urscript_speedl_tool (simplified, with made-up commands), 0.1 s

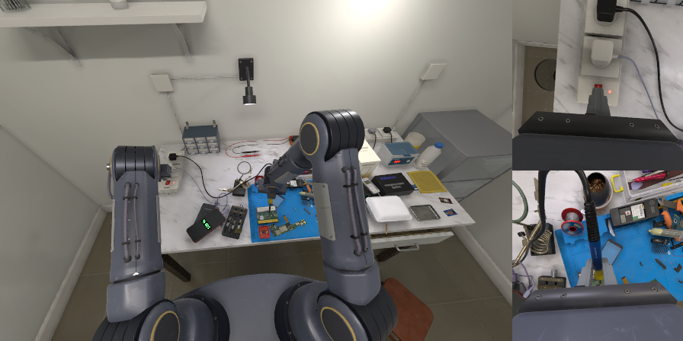R 67 724 477, 3 94 35, 100 0 -10, 16. L -443 744 573, -7 94 33, 99 4 11, 0. Base. Head -6 50. Camera 827, 0 77 64, 100 0 0

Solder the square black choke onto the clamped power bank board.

right: speedl(in_tool([0.020, -0.043, -0.021, 0.12, 0.01, -0.34]), a=5)
right: rq_move(255)
left: speedl(in_tool([0.000, 0.000, 0.000, 0.00, 0.00, 0.00]), a=5)
left: rq_move(255)
set_base([0.000, 0.000, 0.00])
set_head([0.00, 0.00])
